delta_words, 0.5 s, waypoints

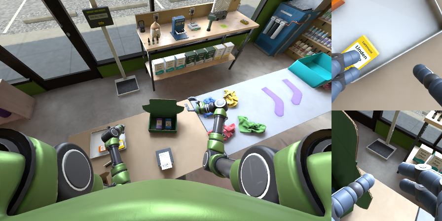R 173 721 484, -62 39 68, 59 -35 73, 29, tips 0 -24 145, 12 22 146, -12 23 146. L -370 897 287, -24 97 5, 33 3 94, 65, tips 0 41 146, 12 -40 147, -12 -41 147. Base. Head 0 60. Camera 1805, 0 87 50, 100 0 0

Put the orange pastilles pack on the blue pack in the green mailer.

R right 0 open 1t500500500i500500500m500500500 L left 176 near 89 tipaway 2 ccw 36 tipleft 2 open 1t500501500i500500500 B500500500
